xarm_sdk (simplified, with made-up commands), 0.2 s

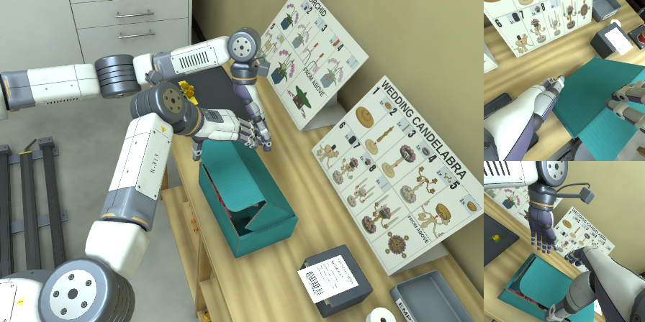R 619 100 1064, 17 5 -98, 94 30 18, 96, tips 16 -12 123, 21 106 124, 4 107 125, -12 107 121, -29 105 102. L 662 185 995, -55 -48 -68, -80 6 60, 30, tips 55 -104 74, 26 -143 97, 4 -153 102, -18 -145 97, -40 -123 85. Base. Camera 513 -462 1718, 17 61 -77, 98 -13 11
right.set_servo_cartesian([619.2, 100.5, 1063.7, 169.5, 0.2, 107.7])
right.set_gripper_position(850)
right.move_thumb(16.0, -11.6, 122.9)
right.move_index(21.2, 105.6, 124.2)
right.move_middle(4.3, 106.6, 125.3)
right.move_ring(-12.1, 106.7, 121.1)
right.move_little(-28.5, 104.8, 101.8)
left.set_servo_cartesian([662.1, 184.6, 995.3, 138.5, -25.0, -74.2])
left.set_gripper_position(262)
left.move_thumb(55.3, -103.8, 74.2)
left.move_index(26.3, -143.2, 96.8)
left.move_middle(4.3, -153.5, 102.0)
left.move_ring(-17.6, -145.2, 97.2)
left.move_little(-39.8, -123.0, 85.0)
base.move(0.0, 0.0, 0.0)

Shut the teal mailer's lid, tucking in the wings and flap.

right.set_servo_cartesian([617.2, 100.8, 1037.8, 168.4, -0.1, 107.7])
right.move_thumb(15.1, -12.5, 123.2)
right.move_index(21.3, 105.6, 124.7)
right.move_middle(4.2, 106.6, 125.8)
right.move_ring(-12.1, 106.5, 121.2)
right.move_little(-28.4, 104.6, 101.9)
left.set_servo_cartesian([655.7, 183.9, 987.3, 138.4, -25.0, -74.1])
left.move_thumb(55.8, -103.3, 74.3)
left.move_index(26.2, -143.2, 96.8)
left.move_middle(4.3, -153.7, 101.5)
left.move_ring(-17.7, -145.1, 97.2)
left.move_little(-39.9, -123.0, 85.1)
